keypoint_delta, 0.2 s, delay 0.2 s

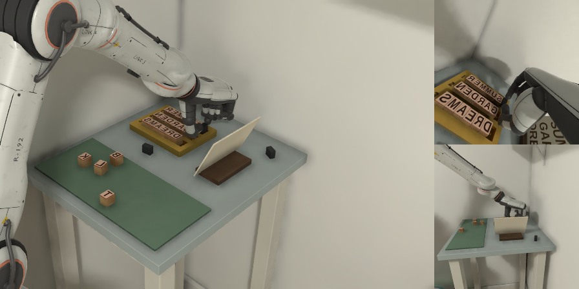R 14 740 1178, 9 98 15, 59 -18 79, 7, tips 25 47 155, 25 85 157, 9 64 89, -15 61 80, -31 59 73. Camera 769, 3 55 83, 100 -6 0

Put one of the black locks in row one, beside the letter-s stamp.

R505502502499500499491504489t501504498i501496498m500500500r500500499l501500500
